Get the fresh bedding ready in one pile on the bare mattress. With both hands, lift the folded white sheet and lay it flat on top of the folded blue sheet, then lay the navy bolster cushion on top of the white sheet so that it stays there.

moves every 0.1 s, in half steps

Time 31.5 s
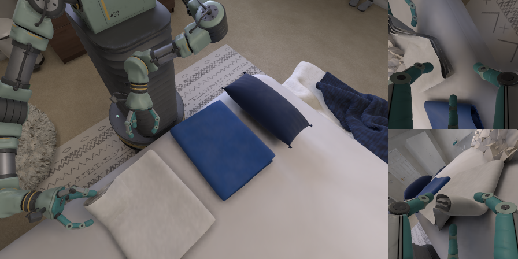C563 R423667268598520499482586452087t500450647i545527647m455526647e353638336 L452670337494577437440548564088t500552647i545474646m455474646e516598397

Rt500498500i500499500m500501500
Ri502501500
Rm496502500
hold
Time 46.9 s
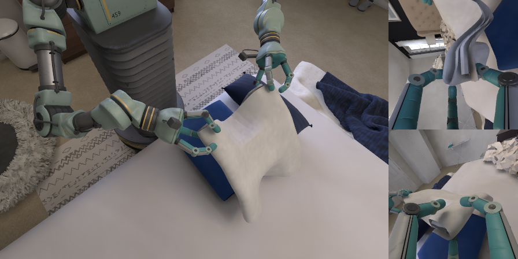C563 R513615305595528484468577445051t500474644i525509644m457525645e397633324 L562617348500527404457587524048t500551646i521490645m482487643e562585472

R408526611512498508500t498511495m547477479 L407526610509502511500
R408534609514498511500t498511495i467502485m548477478 L408532609510502512500e495498584
R411546603516498512500t498512495m548477478 L411544603513502512500
R416558597516498512500t498512494m548477478 L416556597513502512500i486523486m514527485
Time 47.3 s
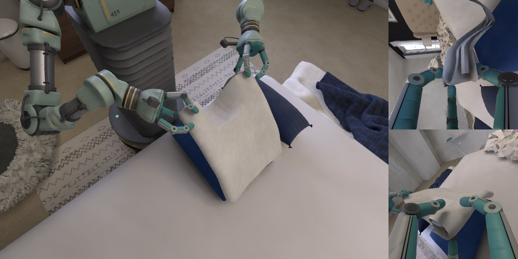C563 R499619322593534486463579450052t500474644i525509644m457524645e385636326 L548621364498532405452583529048t500551646i522490645m484487643e562587486

R419566591516498512500t498512494 L418564593515502514500
R420570590516498512500t498512494 L420568590515502514500
R427574580514498511500t498512494m547477479 L427574580512502511500
R440584567t498512494m546478480 L439584564
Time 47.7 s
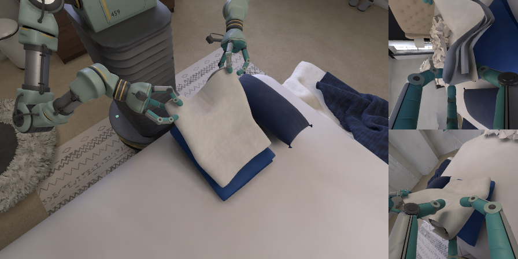C563 R487630335590541488458580456051t500474644i524509644m456524645e375640331 L537632378496539408447577535048t500551646i522490645m483487643e560591496

R457596548t498512494m547477479 L457596545503504506500i485523485
R475604529501498499500t498512494i468502486 L477606525499504501500
R489610514500500497500t498513494m549477478 L495610509496506499500i484523485m512527486e490574502
R503612500496502496500t498514494i470503487m550479478 L513612493493506496500
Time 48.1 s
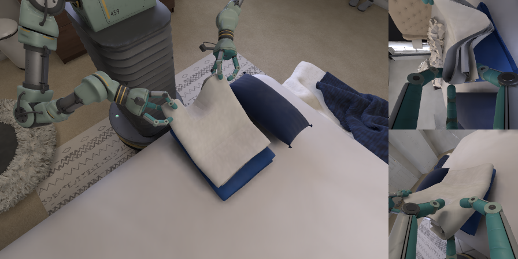C563 R484645340590541488458580457052t500473644i522510643m453519645e367649339 L533647381495538408447577535049t500551646i523491645m484487642e558602499

R511604494494502494500t498514494i471501488m550482480e491568571 L524604487491508495500
R515592490490502493500t498513494m551485481e504572581 L528594482493508493500i483523484m511527488
R515580490490502493500t498512494i474497488m551487481e509566578 L526580481491510492500
R515568490490502493500t498512494m553487480e512550561 L525568482491508492500
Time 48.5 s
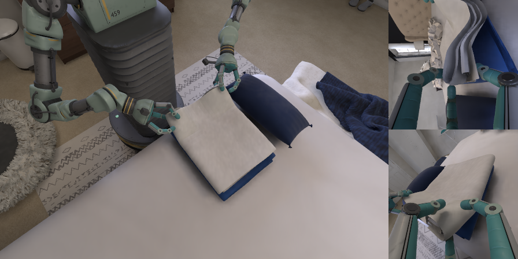C563 R486657338591537484459580455052t500475644i520513642m450517645e366660352 L536659379494535406450580533048t500551646i522490645m483486643e556615498

R512554490t498512494i474496488m555487478e510530539 L519552485
Rt498512495i473498490m558484474e509514517 L511540488498506496500
Rt500521489i473488485m548483483 Li487524487m513528487
Lt500457487i470516479m527520480
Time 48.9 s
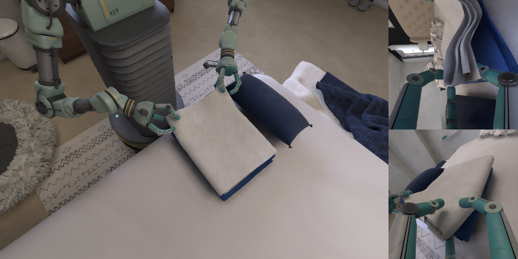C563 R486661339593532481462580453052t500472644i523507641m452516646e366665359 L538662379494530405452583529048t500551646i521490643m483485642e552623499

R514528488 L508526488
R512524487
Lt500459486i471521478m526524480
hold
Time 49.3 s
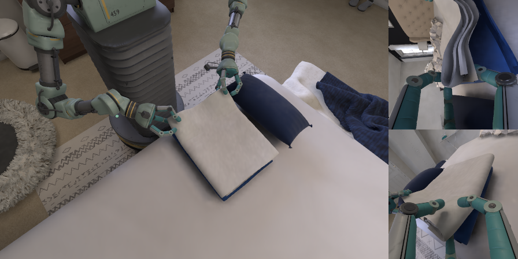C563 R487662337593532481462580453051t500473643i523504640m453517646e366665359 L539664377494530405452583529047t500546646i517484643m487479641e552624498

hold
L501514496
hold
Rt500516493i478495491m536484489 Li471521479m525525481
R504514496t500506498i492498498m513495498 L500512497t500470492i482514489m515520490
R504512496t500499500i501500500m499500500 L501510499t500491499i507500502m492506503
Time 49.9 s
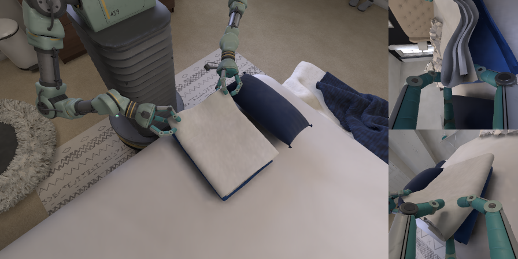C563 R487662337593532481462580453052t500472643i523503640m452517647e366665359 L539664377494530405452583529047t500546646i517484643m487479641e552624498

R504510498t500498500i502502501m498501500 L499508501t500506500i526488504m472494506
R501504501t500496500i503504501m498501500e505496491 L496506504t500508500i530487503m465491505
R489498514t500496500i503504501m498501500e502510516 L485502519t500510500i531487501m465489502
R477494530t500482503i519515505m493508500e500526547 L470498538t500507500i513496500m474494498
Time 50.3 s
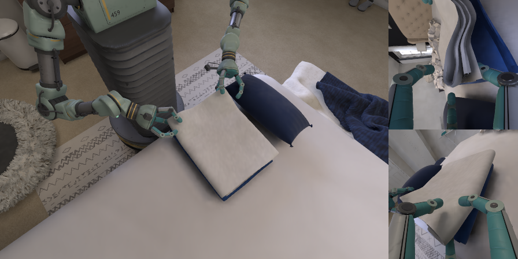C563 R487664337592535483461579453059t500469643i526505640m448520647e367665359 L539665377493532406453582532089t500554647i544472647m457471647e553622498

R463496548t500479503i519518505m491513499e497542585 L458500556t500504500i503501500m482498498
R454498561t500482503i517517505m493514500e495548610 L451498564m489501498
R441498557t500490501i508511502m497510499e476534601 L452486562504502496500t500499500m496501499
R429494546i504506501e454512572 L459470555510504490500t500497500m501502500
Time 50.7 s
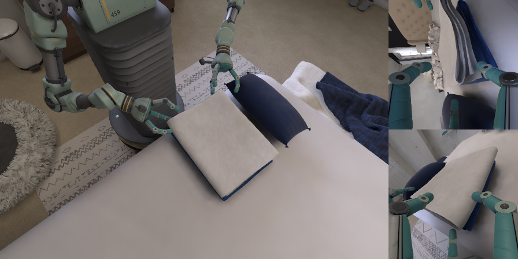C563 R481663345592535483461579453098t500448646i545524646m440534647e365671373 L532664386492533406453582533103t500557647i548473647m440470645e551620505

R416486519m504499500e429486529 L470448540517508483500m508502501
R406480494m506496500e411466498 L478434529522510480500t500498500m511502502e528396499
R397472475m507495500e396448479 L489426520526512475500m511502501e527392492
R390468465m507495500e385432473 L500422514529512472500e524394489
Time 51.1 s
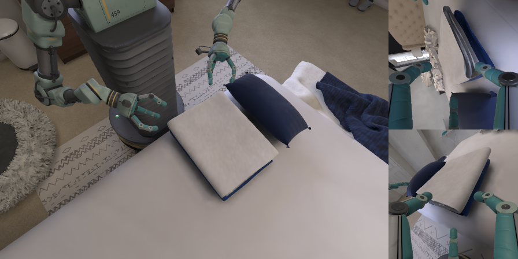C563 R470660347592536483461579453098t500446647i546526646m445533646e353668377 L528657391492541409461583541096t500555647i547473647m448472646e555607506

R387464462m506496500e380420475 L513422507532514469500e521394481
R396466465499500499500m506496500e388416479 L531422496535514469500e519390471
R409468469e402420484 L546424486536516468500
R431478476 L557432477537516466500
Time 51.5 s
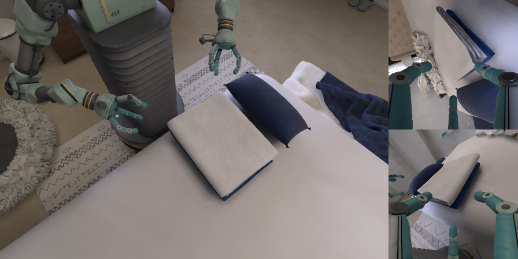C563 R452654341592535483461579453092t500446647i546526646m452528646e335656374 L532644392494558419480579558093t500554646i547473647m453473646e558591503

R453484483 L566444474537516464500
L573456470537516464500
L583468468537516464500
L594478462539516465500
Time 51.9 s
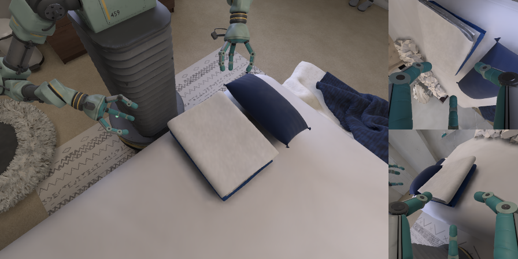C563 R446652339592535483461579453091t500446647i546526646m453527646e329651374 L544637388501573432500568573093t500554646i547473647m453473646e559576494

L604488458539516465500
L612498454537514464500
L616506453536514465500e500476404
L615514454536514465500
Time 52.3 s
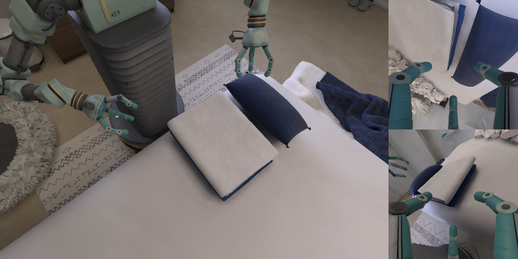C563 R446652338592535483461579453091t500446647i546526646m453527646e328651374 L561636381511585448517550585093t500554646i547473647m453473646e559567480

L609516457536516465500
L598516461534514467500
L584514467529512470500
L563510474522510477500
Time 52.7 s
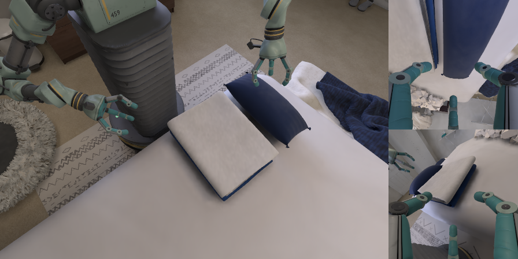C563 R446652338592535483461579453091t500446647i546526646m453527646e328650374 L577638375522590463531530590093t500554646i547473647m453473646e559567465

L543508483515506484500
hold
hold
hold
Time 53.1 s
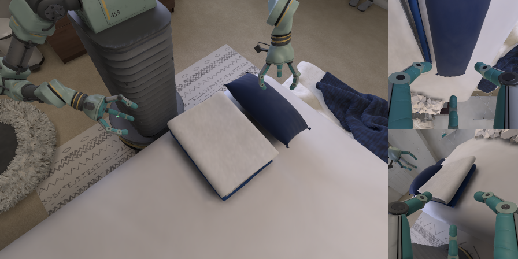C563 R446652338592535483461579453091t500446647i546526646m453527646e328650374 L583639373527591468535522591093t500554646i547473647m453473646e558567459

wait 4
R497504500
hold
hold
hold
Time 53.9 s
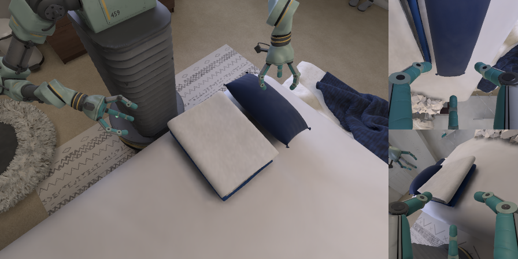C563 R446653338592535483461579453091t500446647i546526646m453527646e328650374 L583639373528591468535521591093t500554646i547473647m453473646e558567459

hold
Lt500503500i502499500m498498500
Lt500517500i515491499m485491500
Lt500538493i532481493m467481494
Lt500546484i541476485m460477486
Lt500537481i535480482m465480482
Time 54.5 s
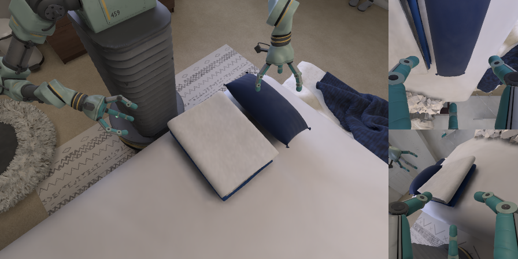C563 R446653338592535483461579453091t500446647i546526646m453527646e328650374 L583639373528591468535521591142t500589641i575456642m425456643e558567459

hold
Lt500508494
Lt500507493
hold
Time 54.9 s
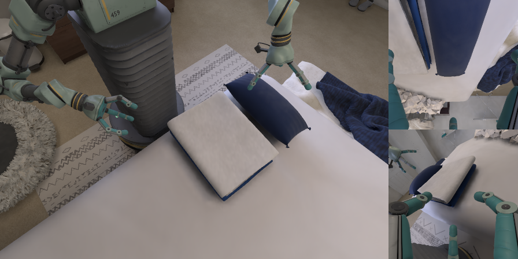C563 R446653338592535483461579453091t500446647i546526646m453527646e328650374 L583639373528591468535521591142t500608629i595445629m405445629e558567459

hold
L501512499501502499500
L504526496501504499500
L508552491500506500500
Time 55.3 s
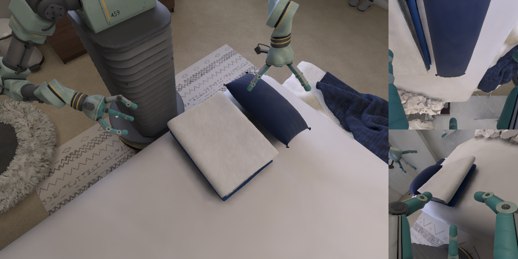C563 R446653338592535483461579453091t500446647i546526646m453527646e328650374 L583641373528591468536521591142t500609627i596445629m404445629e558568459

L512576487500510500500
R499502501 L514590485500510500500
L512596484500510500500e502556472
L511590486499508499500e501554473
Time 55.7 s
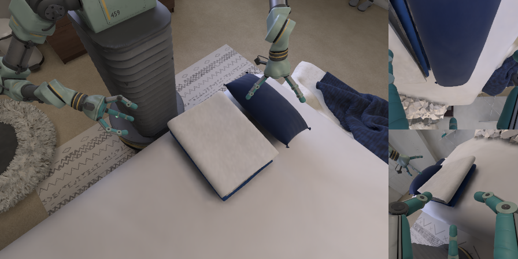C563 R446653338592535483461579453091t500446647i546526646m453527646e328650374 L586654370526591467541521589142t500609627i596445629m404445629e559576455

L508584488e498544473
L508578491
L507576493
L504568493
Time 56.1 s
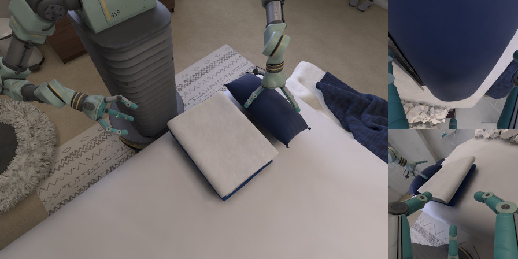C563 R446653338592535483461579453091t500446647i546526646m453527646e328650374 L587666368525591466542521588142t500609627i596445629m404445629e559583451

L504558496
L503540497
hold
hold
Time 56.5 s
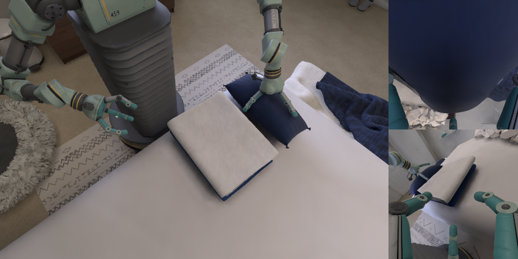C563 R446653338592535483461579453091t500446647i546526646m453527646e328650374 L587671368525591466542521588142t500609627i596444628m404445629e558588449

hold
Lt500501500i499501501
hold
Lt500501500
Lt500490510i488507511
Lt500476518i483510514
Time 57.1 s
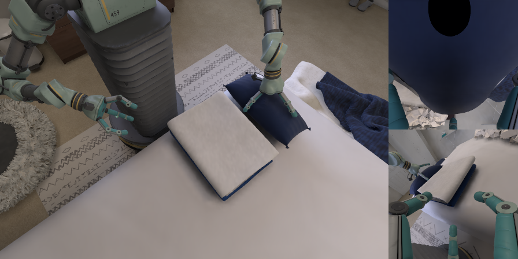C563 R446653338592535483461579453091t500446647i546526646m453527646e328650374 L587672368525591467542521588142t500609628i594445630m404445629e558588449

Lt500480515i481511514
Lt500479513i480512513
Li480512511
Li480513510
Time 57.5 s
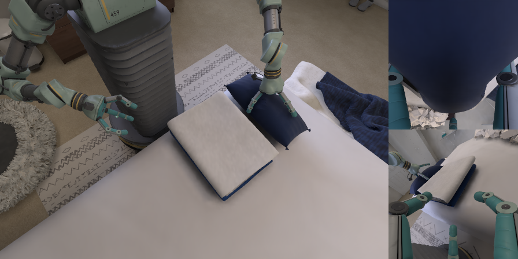C563 R446653338592535483461579453091t500446647i546526646m453527646e328650374 L587671368525591467542521588142t500589644i580452641m404445629e558588449

Li481513509
Lt500494503i483512508
Li483512507
Lt500495503
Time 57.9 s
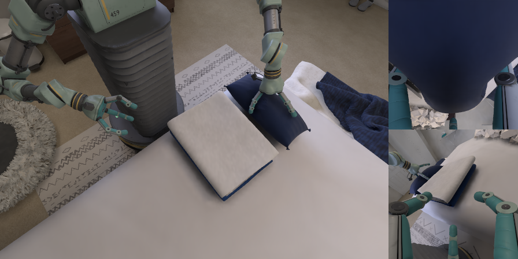C563 R446653338592535483461579453091t500446647i546526646m453527646e328650374 L587671368525591467542521588142t500589644i571457645m404445629e558588449

hold
Li486510505
Lt500495502
Lt500495502i486510504
Li486510504
L501498499t500493503i486510504
L500484497i486511504
L494458494i486511504
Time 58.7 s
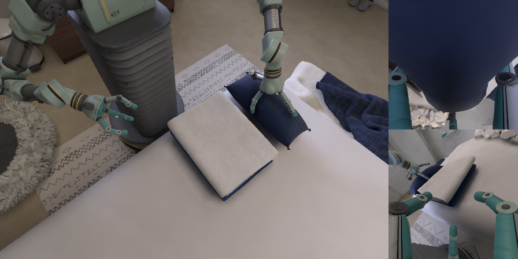C563 R446653338592535483461579453091t500446647i546526646m453527646e328650374 L587670367525591467542521588142t500589644i567460646m404445629e558588449

L491434492t500493503i486511503
L487408488i486510503
L483386486t500493503i486510502
L478372488t500493503i487510502e493422504
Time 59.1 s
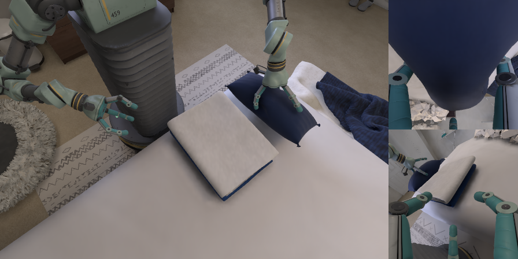C563 R446653338592535483461579453091t500446647i546526646m453527646e328650374 L585657365526591466542521588142t500587644i561461647m404445629e558581450

L477368489t500493503i487511502e489418503
L478378488t500493503i487511502e486424498
L480392489t500493503i488511501e486436498
L484414491t500493503i488511501e487450496
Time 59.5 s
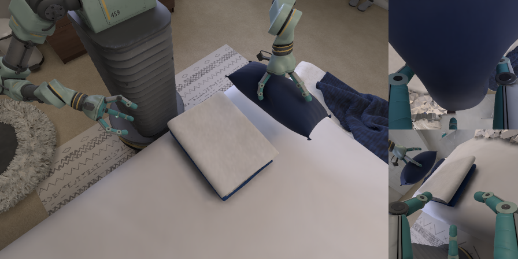C563 R446653338592535483461579453091t500446647i546526646m453527646e328650374 L582639363526590466542521588142t500586645i557463647m404445629e557570451

L489434495e489460495
L491458497t500493503i488511501e493476493
Le496488496
hold
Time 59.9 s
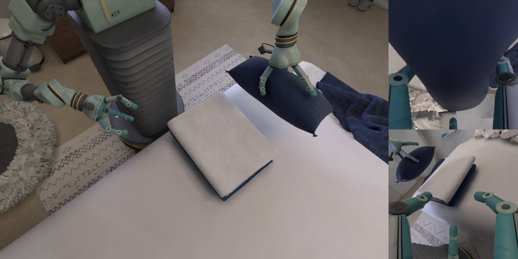C563 R446653338592535483461579453091t500446647i546526646m453527646e328650374 L581632363526591466542521588142t500586645i555464647m404445629e556565451

Li489511500
Lt500493503
Li489511500
Li489511500
Li489511500
hold
L499500504
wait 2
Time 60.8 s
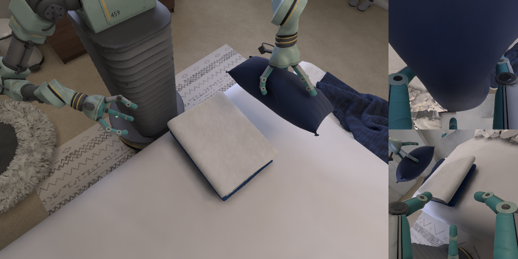C563 R446653338592535483461579453091t500446647i546526646m453527646e328650374 L581632363526591466542521588142t500586645i552465647m404445629e556565451

hold
L486498495500502500500
L471496484
L445494468500504500500
L428492454500504500500
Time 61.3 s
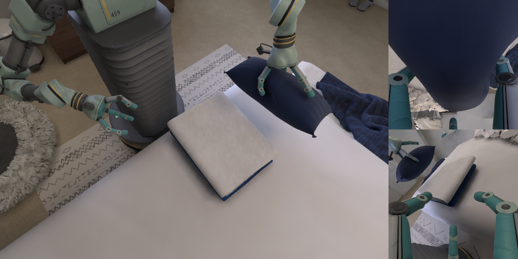C563 R446653338592535483461579453091t500446647i546526646m453527646e328650374 L578632361525591466543521588142t500586645i552465647m404445629e555564449

L408492440500506500500e470476439
L396490432500508500500e463472429
L386490428500508500500
L382490427500508500500
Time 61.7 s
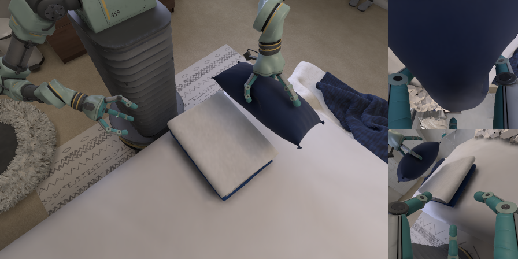C563 R446653338592535483461579453091t500446647i546526646m453527646e328650374 L564630351524591465546521586142t500586645i552465647m404445629e550561440

L382490427500508500500
L383490425500508500500
L385492427500508500500
L391496429500508500500e437490421
